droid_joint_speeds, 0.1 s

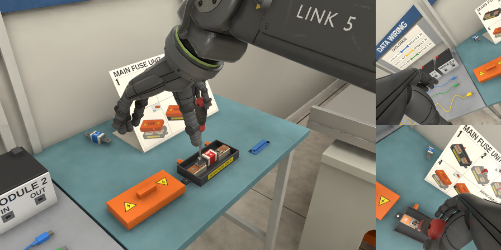R joints 108 14 -123 87 94 -65 97, 537 -33 241, -34 17 -92, 83 -42 -38, 42, tips 13 12 104, 18 67 105, 3 66 105, -10 67 102, -23 68 92. L joints 38 111 -23 128 95 -60 33, 399 377 425, 0 0 -100, -100 0 0, 81, tips 13 10 103, 18 -89 104, 3 -90 105, -11 -90 102, -24 -88 86. Torso joints 883. Base. Camera 201 678 648, 40 -76 -51, -89 -46 -1

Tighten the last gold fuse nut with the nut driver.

[-0.13, 0.17, 0.17, 0.03, -0.04, 0.39, -2.11, 0.48, 0.000, 0.000, 0.000, 0.000, 0.000, 0.000, 0.000, 0.000, 0.000, 0.000, 0.000, 0.000, 0.000, 0.000, 0.000, 0.01, 0.00, -0.01, 0.00, 0.01, 0.00, -0.01, 0.00, 0.000, 0.000, 0.000, 0.000, 0.000, 0.000, 0.000, 0.000, 0.000, 0.000, 0.000, 0.000, 0.000, 0.000, 0.000, -0.001, 0.000, 0.000, 0.00]
